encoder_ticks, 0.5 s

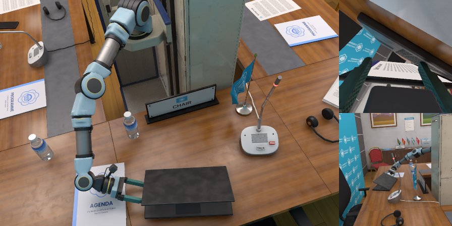R joints 45 99 42 38 25 73 31, 837 -289 796, 38 87 -32, -87 23 -43, 79. Torso joints 728. Camera 1303 -261 1893, -59 12 -80, 29 95 -7
2560,3173,2529,2476,2334,2876,2406,79,728

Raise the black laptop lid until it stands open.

2542,3217,2551,2407,2315,2926,2267,80,727
